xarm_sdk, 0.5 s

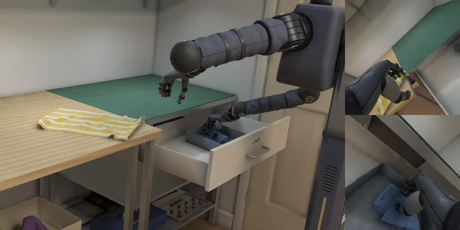R 574 -284 651, 24 -2 -97, 97 -8 24, 34, tips 14 22 125, 21 71 125, 4 71 125, -13 72 122, -28 73 109. L 482 187 930, 17 -2 -98, -97 14 -17, 48, tips 15 -15 124, 21 -79 126, 4 -79 125, -12 -79 122, -28 -81 109. Base. Camera -462 1518 1336, 55 -78 -28, -80 -60 9
right.set_servo_cartesian([573.6, -284.0, 650.8, 166.2, -0.1, 85.3])
right.set_gripper_position(300)
right.move_thumb(14.5, 22.2, 124.8)
right.move_index(21.0, 71.1, 125.3)
right.move_middle(3.6, 71.0, 125.3)
right.move_ring(-12.5, 72.1, 121.8)
right.move_little(-27.9, 73.5, 109.4)
left.set_servo_cartesian([482.4, 187.1, 929.5, -170.1, 0.1, -98.2])
left.set_gripper_position(428)
left.move_thumb(15.0, -15.4, 124.3)
left.move_index(20.8, -78.8, 125.7)
left.move_middle(3.9, -78.7, 125.4)
left.move_ring(-12.4, -78.7, 122.0)
left.move_little(-27.7, -81.1, 109.2)
base.move(0.0, 0.0, 0.0)

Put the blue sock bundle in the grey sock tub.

right.set_servo_cartesian([573.4, -284.1, 647.9, 166.2, -0.1, 85.3])
right.set_gripper_position(248)
right.move_thumb(15.1, 26.5, 124.8)
right.move_index(21.0, 66.1, 125.3)
right.move_middle(3.6, 66.0, 125.3)
right.move_ring(-12.5, 67.1, 121.8)
right.move_little(-27.9, 68.5, 109.4)
left.set_servo_cartesian([482.4, 187.2, 929.4, -170.1, 0.1, -98.2])
left.move_thumb(15.0, -15.5, 124.3)
left.move_index(20.8, -78.7, 125.8)
left.move_ring(-12.4, -78.9, 122.0)
left.move_little(-27.4, -80.3, 108.9)
